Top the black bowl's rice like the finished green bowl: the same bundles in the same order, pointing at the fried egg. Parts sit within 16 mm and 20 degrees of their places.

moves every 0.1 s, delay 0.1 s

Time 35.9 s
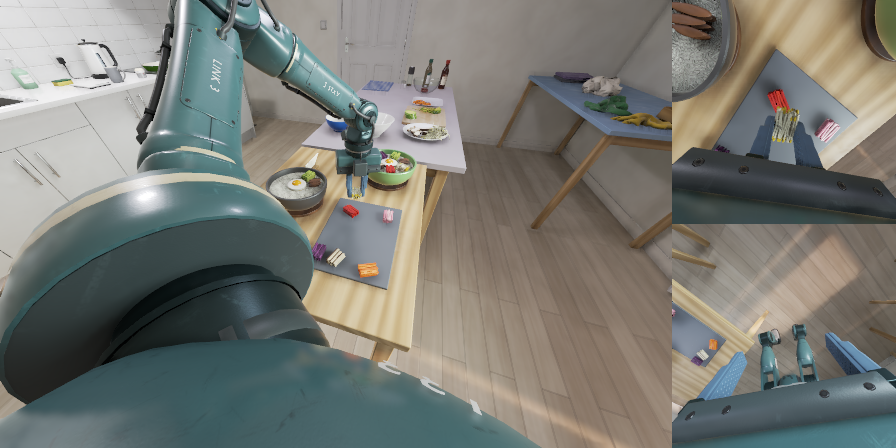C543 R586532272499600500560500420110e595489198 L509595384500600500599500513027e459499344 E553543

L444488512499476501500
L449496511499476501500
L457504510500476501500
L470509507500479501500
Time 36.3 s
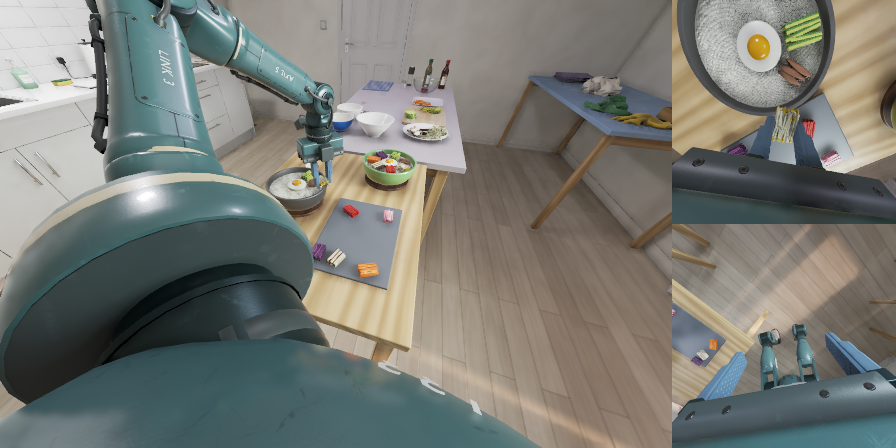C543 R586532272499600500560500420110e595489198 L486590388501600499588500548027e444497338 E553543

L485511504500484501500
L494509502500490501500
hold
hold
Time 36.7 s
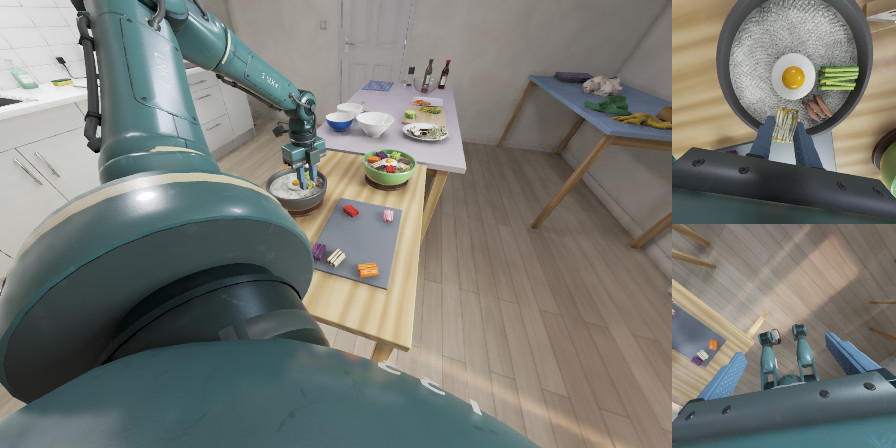C543 R586532272499600500560500420110e595489198 L477594390500600499573501568027e442497338 E553543

hold
L500501500500500500500
L500504500
L499505500
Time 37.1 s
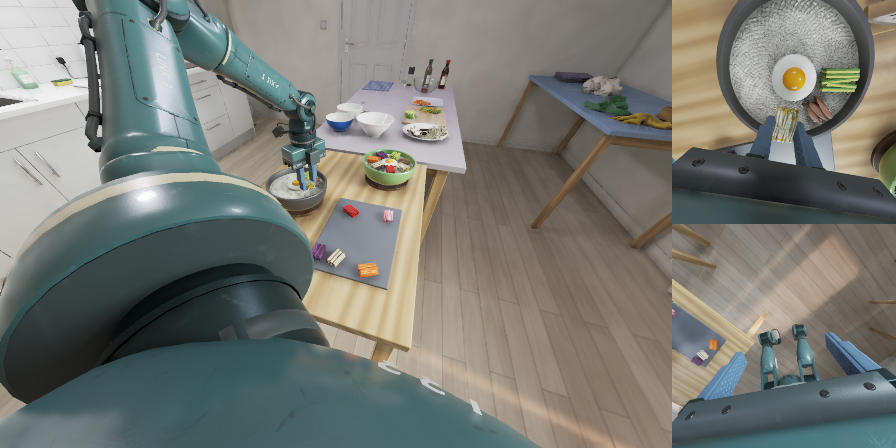C543 R586532272500600500560500420110e595489198 L477594390500600500573501569027e442497338 E553543

L499505500
L500505499
L500505500
L500505500
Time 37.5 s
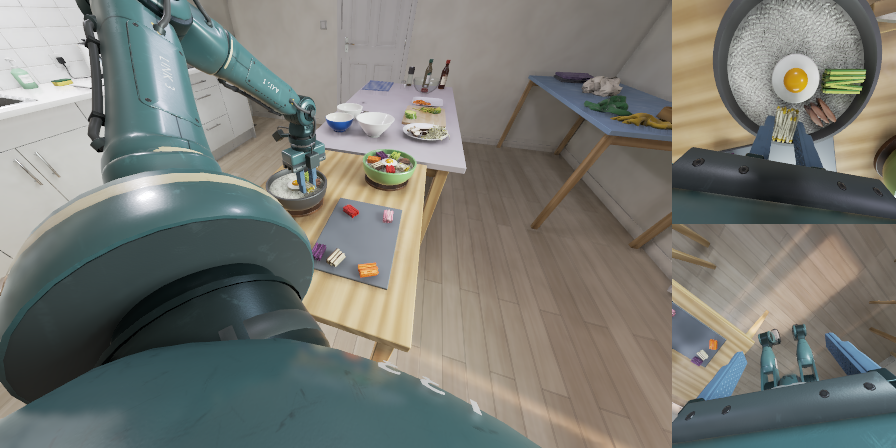C543 R586532272500600500560500420110e595489198 L477596390500600499573501569027e443498339 E553543

L500505500
L500505500
L500504500
L500504500
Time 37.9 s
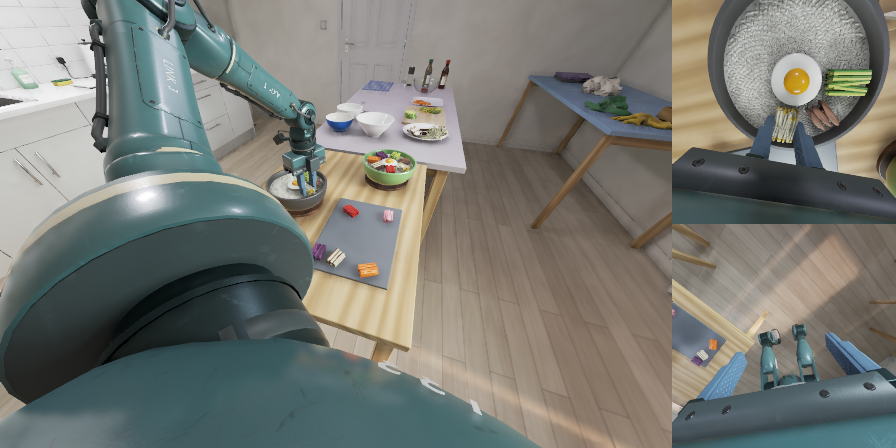C543 R586532272500600500560500420110e595489198 L477599390500600500573501569027e443499340 E553543

L501504500
L501503500
hold
hold
L499500500500500499510
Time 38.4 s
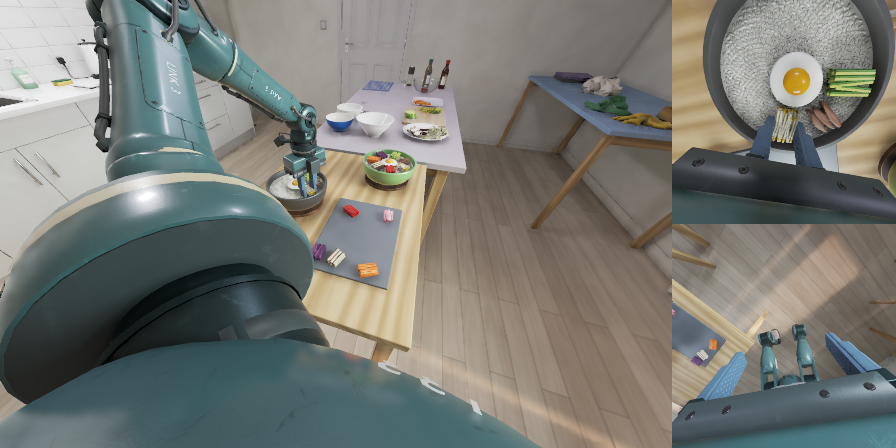C543 R586532272500600500560500420110e595489198 L477600390500600500573501569027e443500340 E553543

hold
L500500500500500500500
hold
L500497500
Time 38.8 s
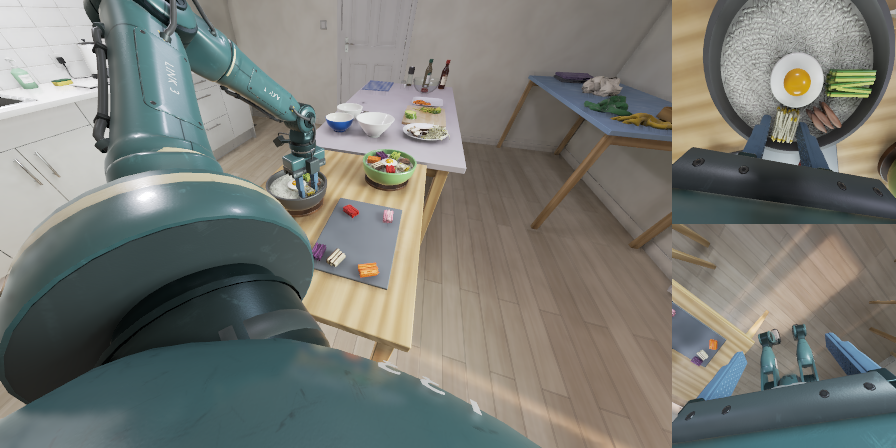C543 R586532272500600500560500420110e595489198 L477600390500600500573500569037e443500340 E553543

L500491500
L506484499
L517478497500501500500
L532480494
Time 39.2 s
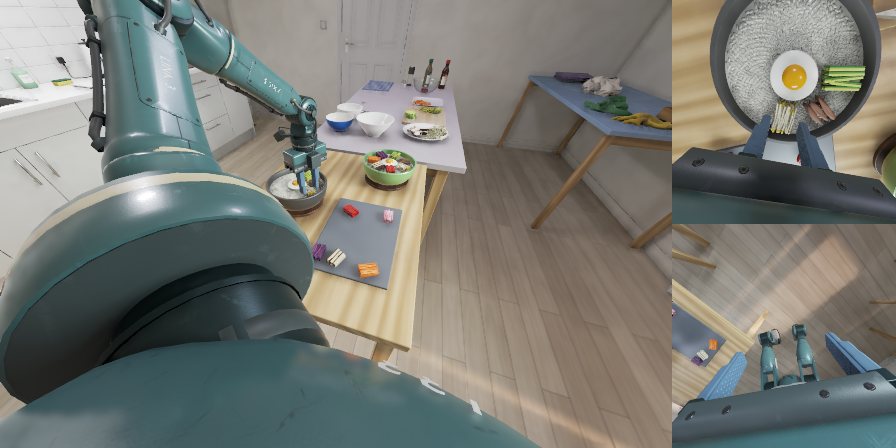C543 R586532272500600500560500420110e595489198 L479595390500600500573500569037e443498339 E553543

L545490491500502500500
L550504490
L550516491500502500500
L541523493500502500500
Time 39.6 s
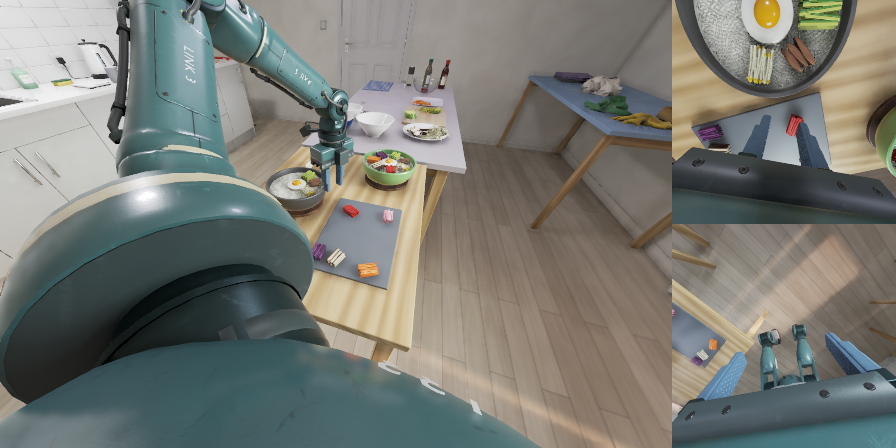C543 R586532272500600500560500420110e595489198 L499593386500600500575500567037e453495340 E553543

L528527495500502499500
L515525497500502499500
L506518499
L501510500500501500500
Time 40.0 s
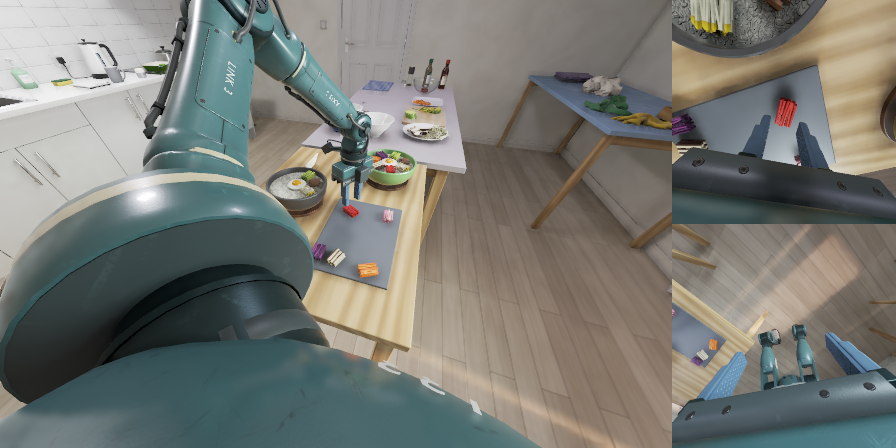C543 R586532272500600500560500420110e595489198 L509604384500600500577500564037e466500345 E553543

L500504501
hold
L500500500
hold
L500503500500501500500
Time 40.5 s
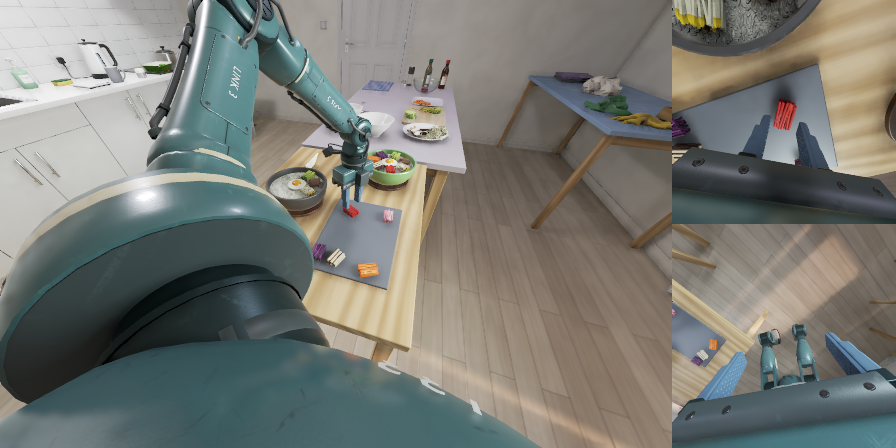C543 R586532272500600500560500420110e595489198 L510605384500600500577500564037e467502346 E553543

L500508499500502500500
L501512499500502500500
L501514500
L500513500
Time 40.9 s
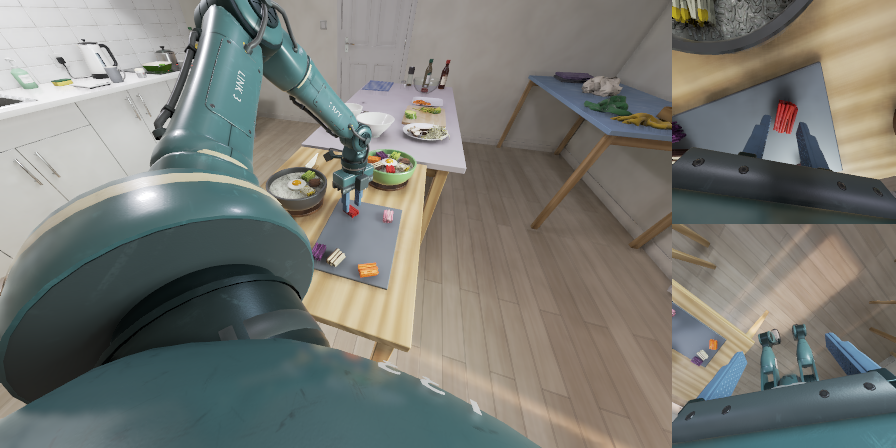C543 R586532272500600500560500420110e595489198 L510609384500600500579500562037e468503347 E553543

L500511500
L500508500
L500505500
L500502500
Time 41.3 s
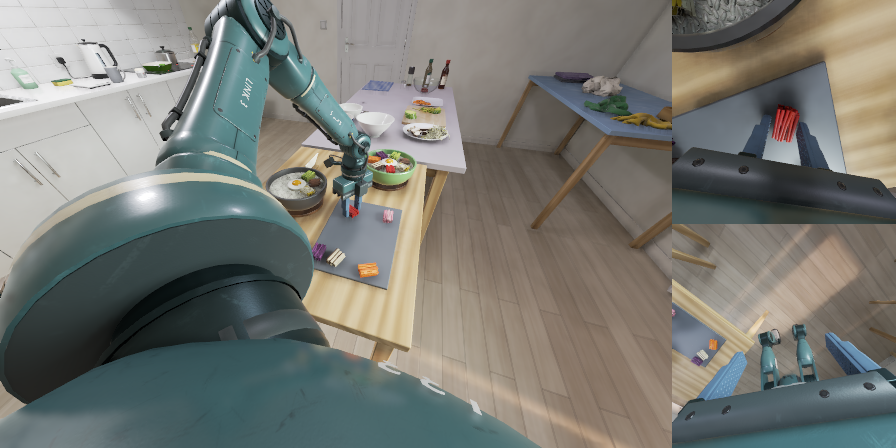C543 R586532272500600500560500420110e595489198 L510614384500600500579500562037e469506348 E553543

hold
hold
L500500500500500500497
L500500500500500500496
hold
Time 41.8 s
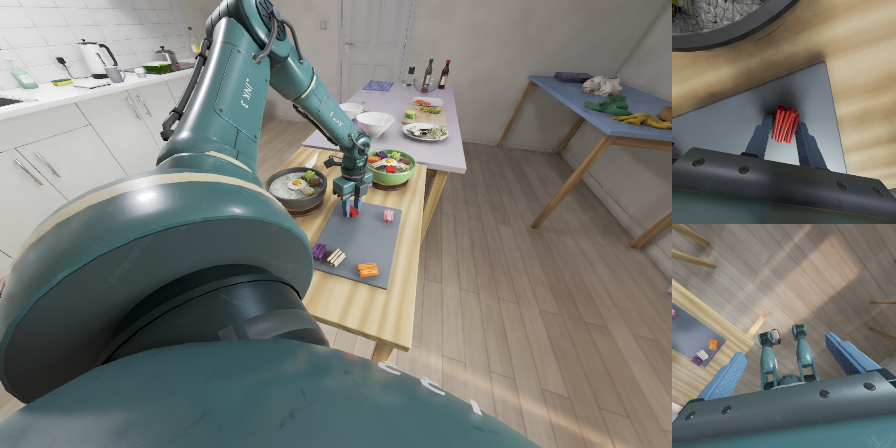C543 R586532272500600500560500420110e595489198 L510614384500600500579500562033e470506348 E553543

L500500500500500500497
hold
L500500500500500500497
hold
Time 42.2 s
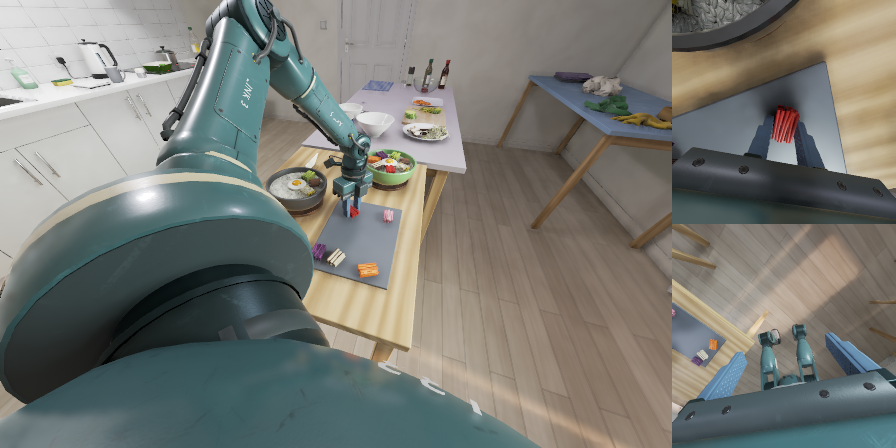C543 R586532272500600500560500420110e595489198 L510614384500600500579500562028e470506348 E553543

hold
L500497500
L500490500
L497479500500502500500
L494466500500507499500
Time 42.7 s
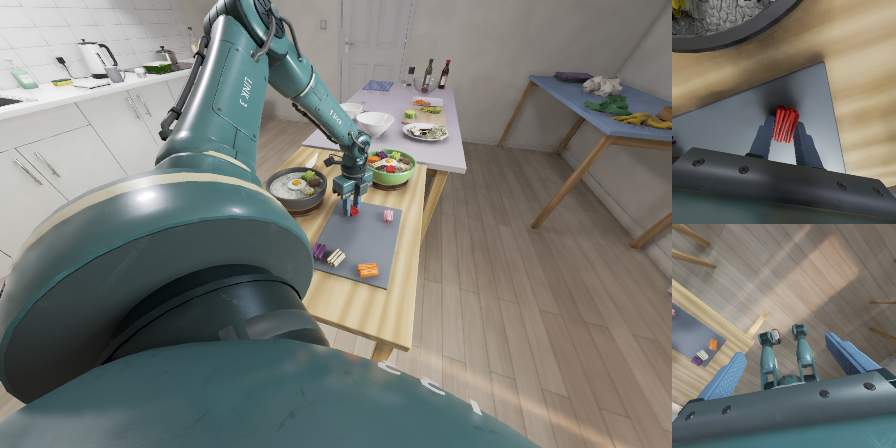C543 R586532272500600500560500420110e595489198 L510612384500600500579500562027e469505348 E553543

L483459500500512500500
L469458501501517500500
L456464502501520500500
L448475503500521501500
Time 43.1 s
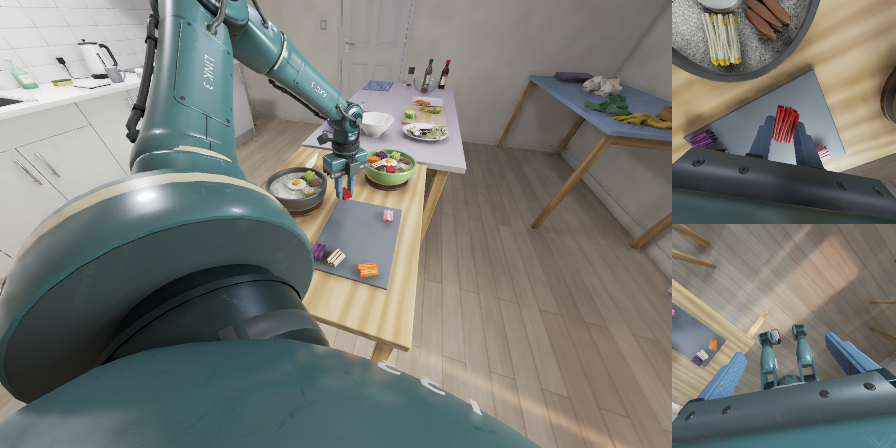C543 R586532272499600500560500420110e595489198 L502595384501600501588499547027e456497342 E553543

L444486503500521501500
L443495503500521501500
L448504502500521501500
L457511502500521501500
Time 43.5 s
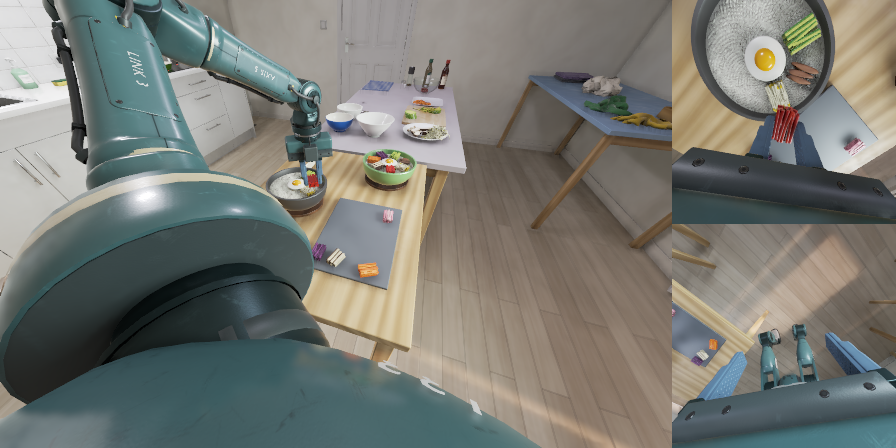C543 R586532272499600500560500420110e595489198 L478588386501600500599499517027e435498334 E553543

L471514502500518501500
L484513502500514501500
L493509501500509501500
L498504500
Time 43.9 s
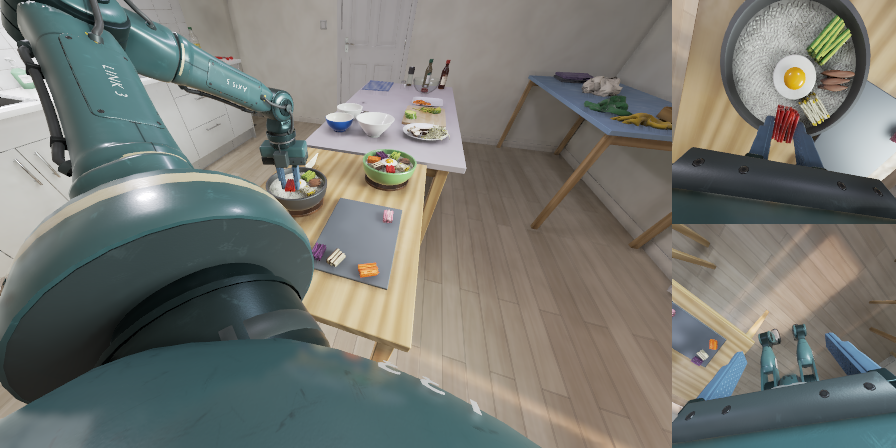C543 R586532272499600500560500420110e595489198 L465593386501600500599499490027e427502332 E553543

hold
hold
hold
L501501500
L501503499
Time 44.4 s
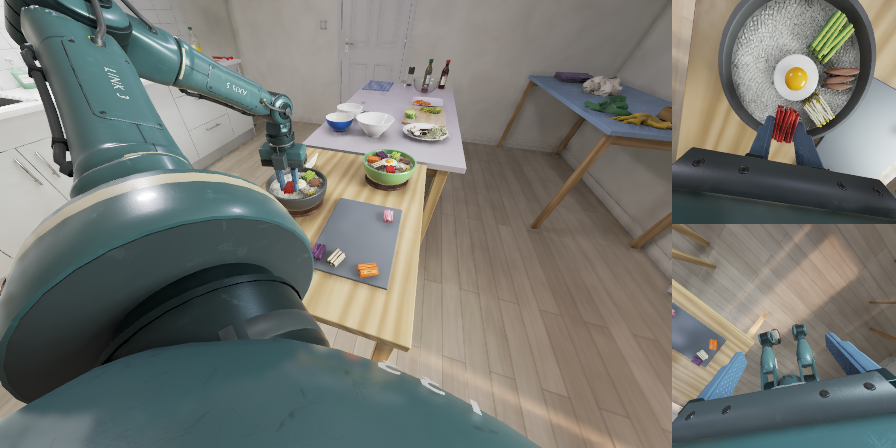C543 R586532272500600500560500420110e595489198 L465594386500600500599500487027e427502332 E553543

L501505499
L501505500
L500505500
L500505500
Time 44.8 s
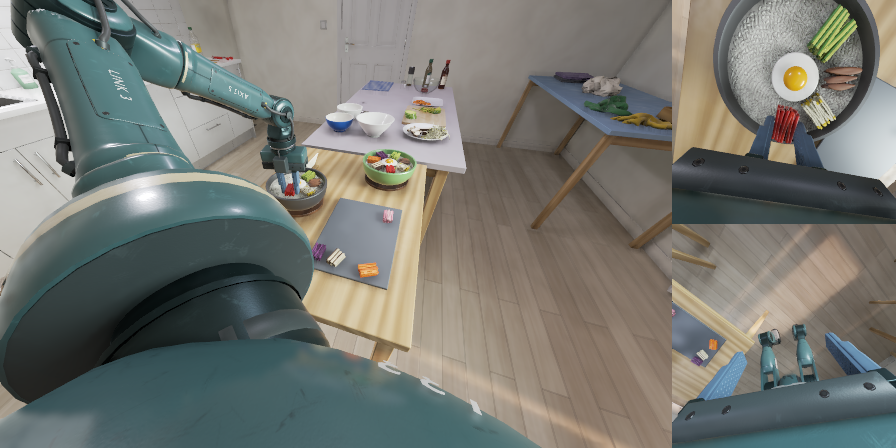C543 R586532272500600500560500420110e595489198 L465596386500600500599500487027e427503333 E553543

L500505500
L500505500
L500505500
L500505500
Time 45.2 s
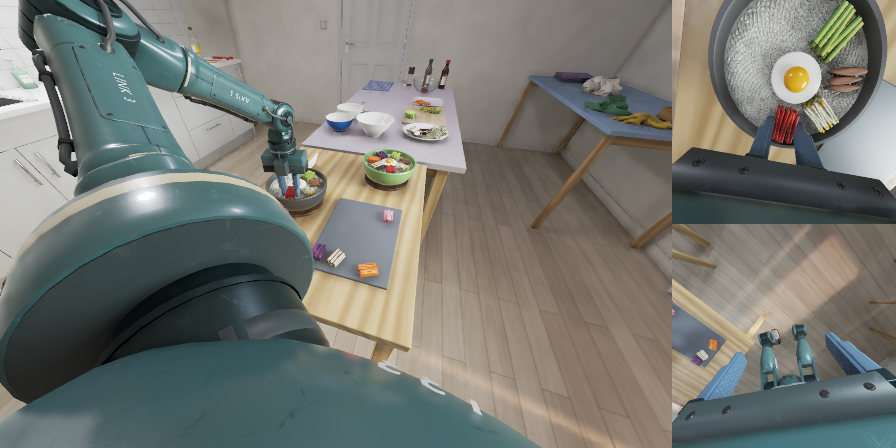C543 R586532272500600500560500420110e595489198 L465598386500600500599500487027e427504334 E553543

L500504500
L500503500
L500503500
hold
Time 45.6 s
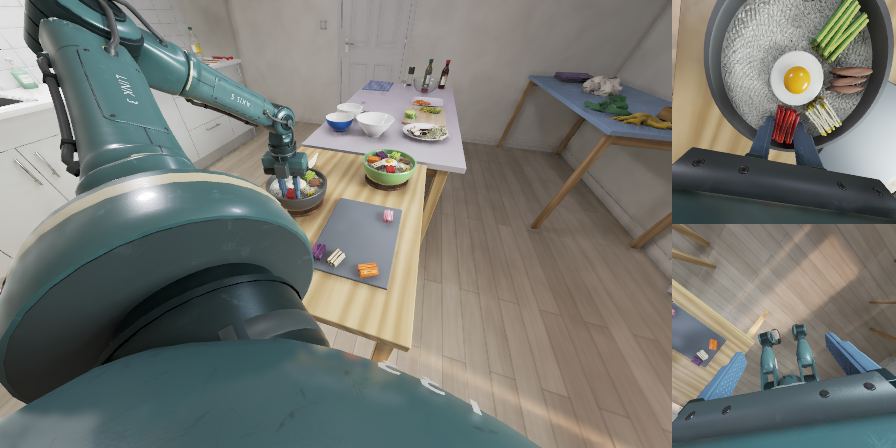C543 R586532272500600500560500420110e595489198 L465600386500600500599500487028e427505334 E553543

hold
L500501500500500500509
hold
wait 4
L500500500
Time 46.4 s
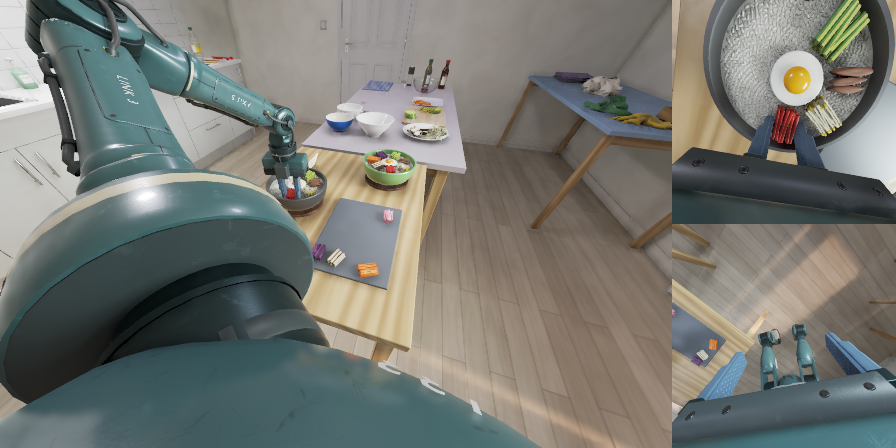C543 R586532272500600500560500420110e595489198 L465600386500600500599500487034e427505334 E553543

hold
L500496500
L500491500
L503486495501501500500
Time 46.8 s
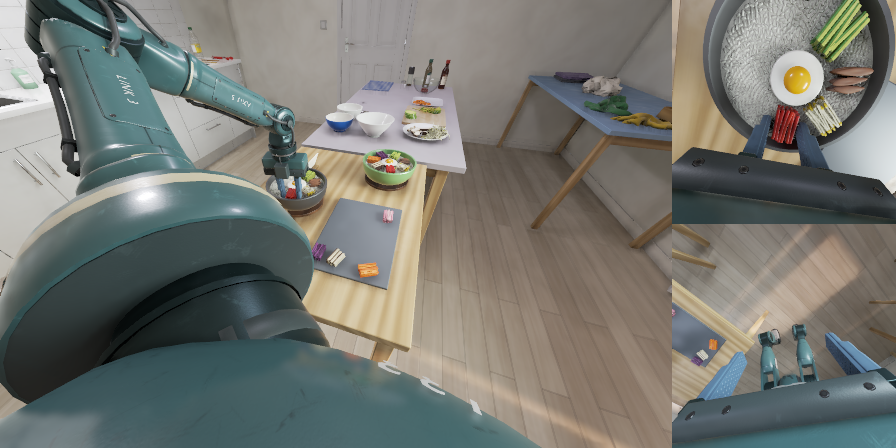C543 R586532272500600500560500420110e595489198 L465600386500600500599500487037e427505334 E553543

L510481486501504500500
L517482474500507500500
L524489464500509500500
L528498459500510500500
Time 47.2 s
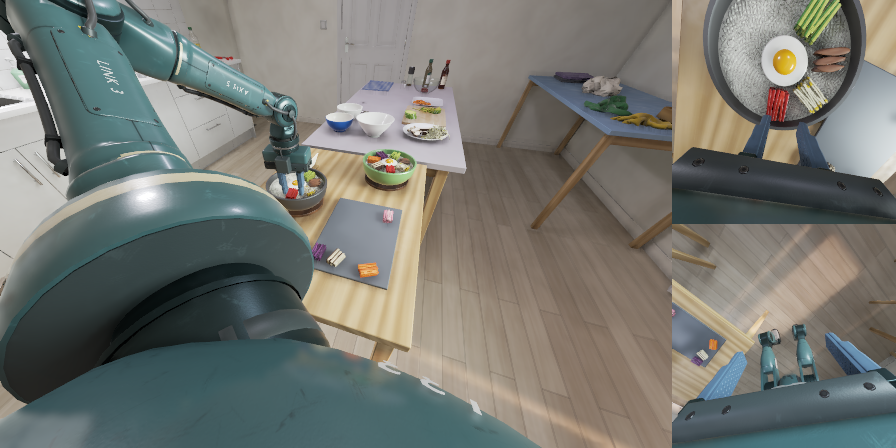C543 R586532272500600500560500420110e595489198 L469592379500600501598500481037e427499330 E553543

L529504457499511500500
L529507457499511500500
L529509458500511500500
L529513458500512500500
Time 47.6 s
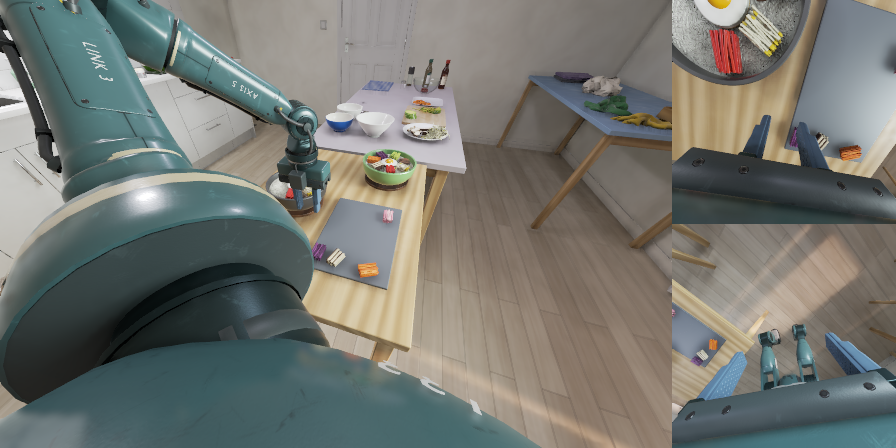C543 R586532272500600500560500420110e595489198 L482593361500600500594500465037e430494328 E553543

L528516460499512499500
L524517465499511499500
L519518472500511500500
L513516481500510500500
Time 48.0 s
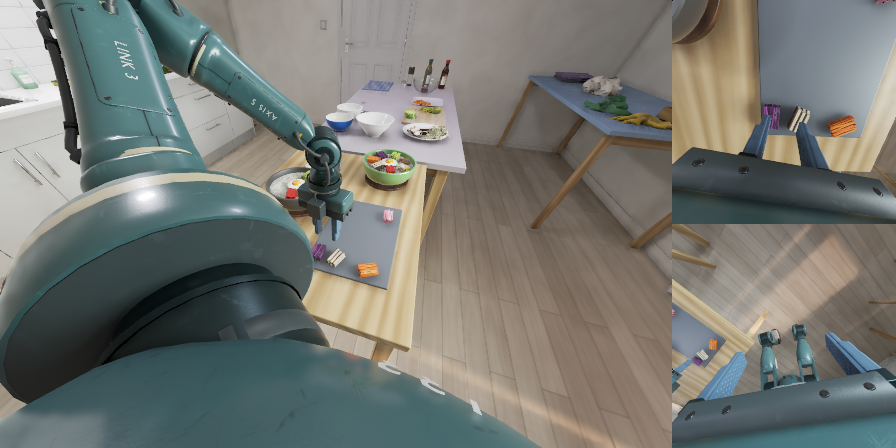C543 R586532272500600500560500420110e595489198 L494600344500600500586500449037e438495334 E553543

L507513490499507499500
L503508496499504499500
L501503499500502500500
hold
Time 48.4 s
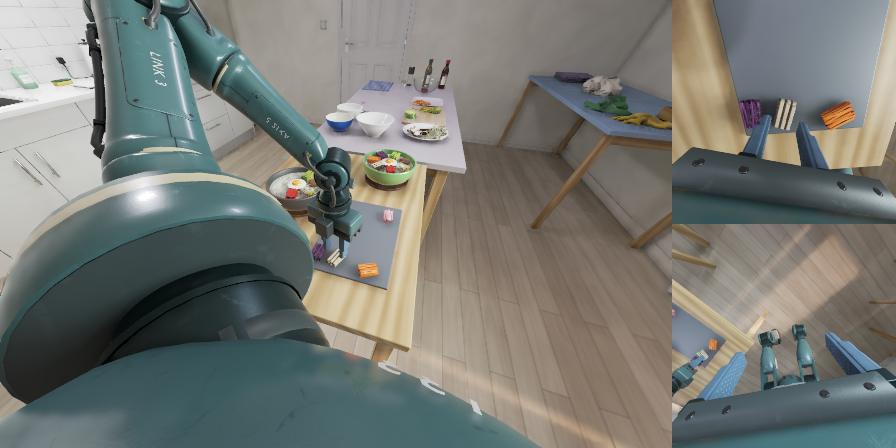C543 R586532272500600500560500420110e595489198 L498605338500600500580500439037e443498339 E553543

hold
hold
L499506500
L498511500
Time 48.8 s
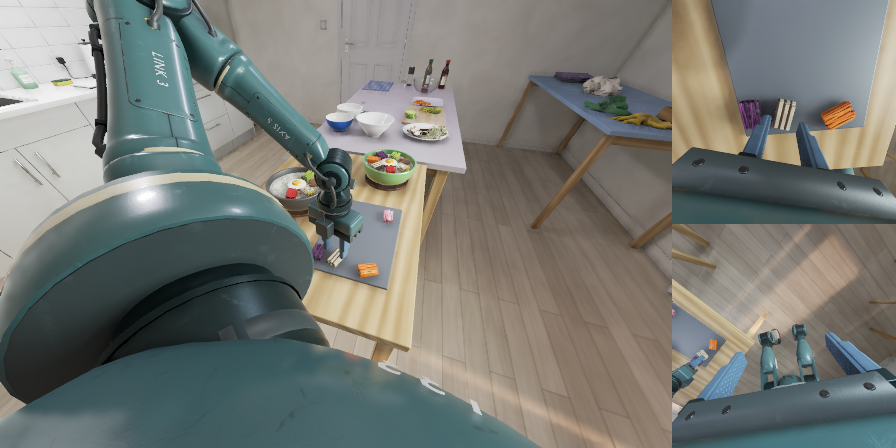C543 R586532272500600500560500420110e595489198 L498605338500600500579500439037e443498339 E553543

L498514500500499500500
L500514500
L501512500
L500509500
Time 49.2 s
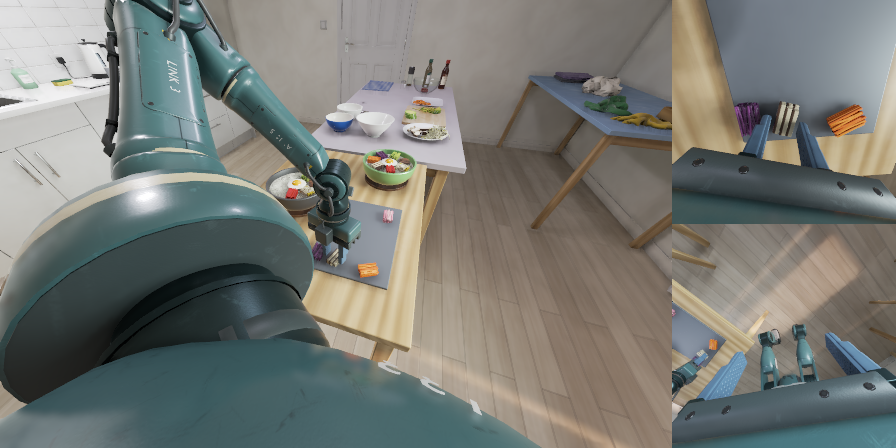C543 R586532272500600500560500420110e595489198 L497612338500600500580500440037e446502343 E553543

L500505500
L500503500
hold
hold
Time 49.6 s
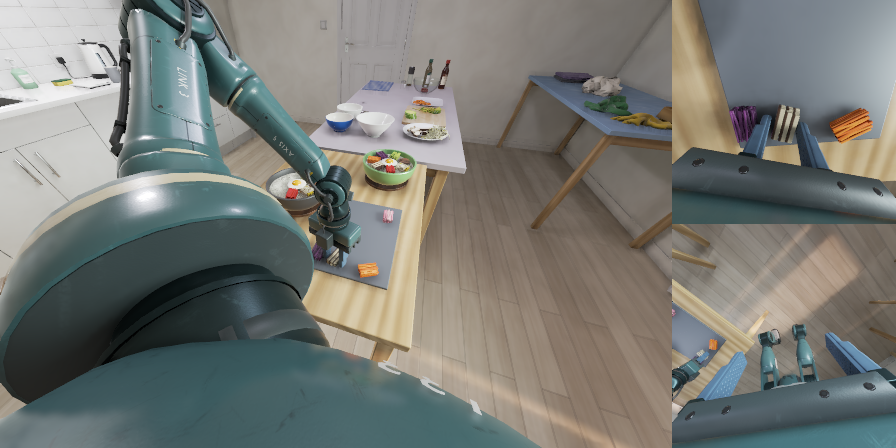C543 R586532272500600500560500420110e595489198 L497614338500600500580500440037e447503343 E553543

hold
L500500500500500500497
L500500500500500500496
hold
L500500500500500500497
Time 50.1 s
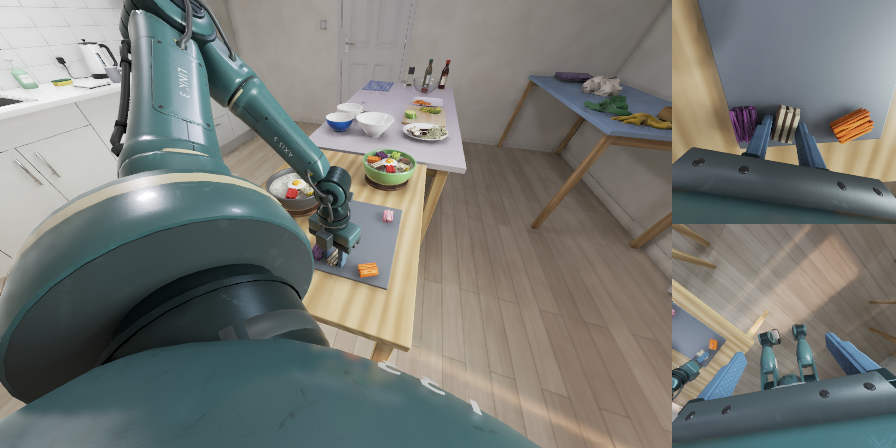C543 R586532272500600500560500420110e595489198 L497614338500600500580500440033e447503343 E553543

hold
L500500500500500500497
hold
hold
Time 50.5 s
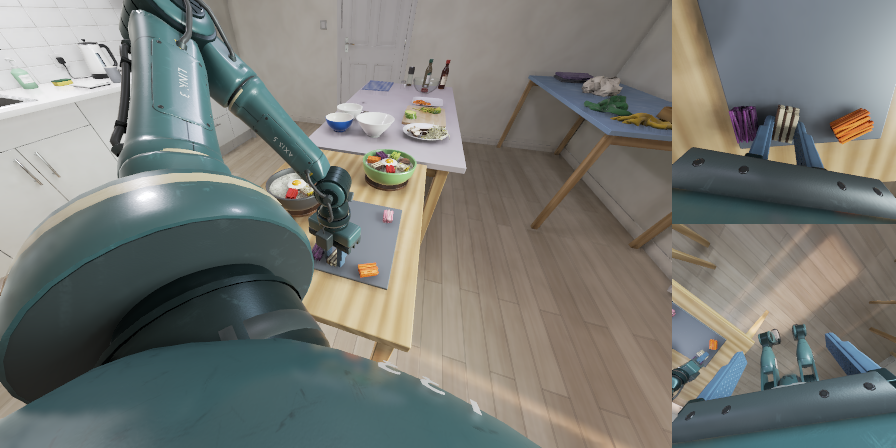C543 R586532272500600500560500420110e595489198 L497614338500600500580500440027e447503343 E553543

L500497500
L500491500500500499497
L497482503500501500496
L492473510500502500509
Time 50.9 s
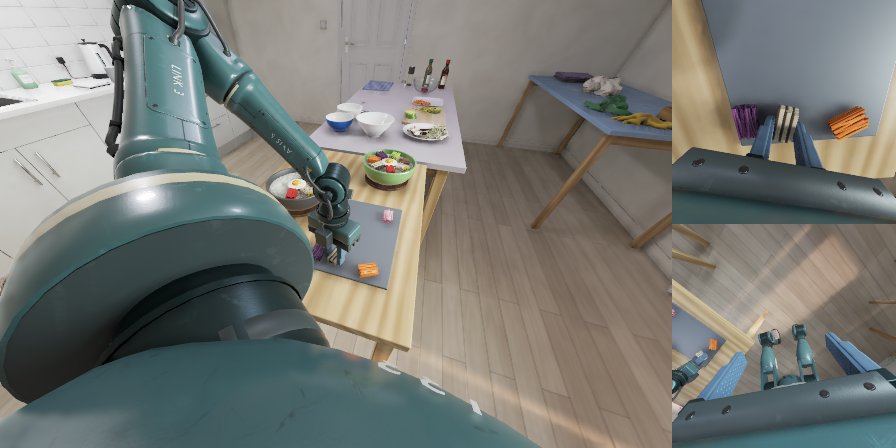C543 R586532272500600500560500420110e595489198 L497611338501600500580500440026e445502342 E553543

L485469519500504500500
L477470529500506500500
L472474537500507501500
L469479541501508501500
